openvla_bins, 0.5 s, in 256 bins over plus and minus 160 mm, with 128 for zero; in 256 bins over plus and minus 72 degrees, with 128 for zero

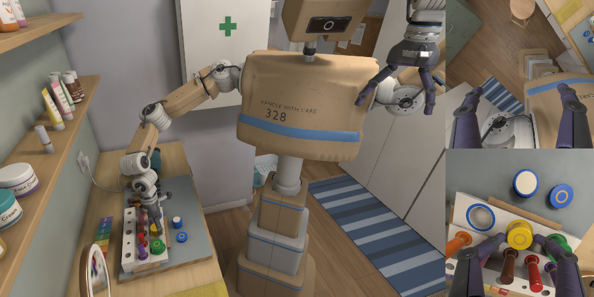R -263 307 944, 0 84 54, 59 44 -68, 48, tips 0 -33 146, 0 32 146. L 419 -107 594, 1 84 54, -93 -20 32, 126, tips 0 75 146, 0 -74 147. Base. Camera 1620, -1 -84 -54

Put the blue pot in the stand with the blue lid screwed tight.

132 117 120 128 117 121 108 128 128 128 128 128 128 128 128 128 128 128 128 255 128 128 128 128 128 128 128 128 128
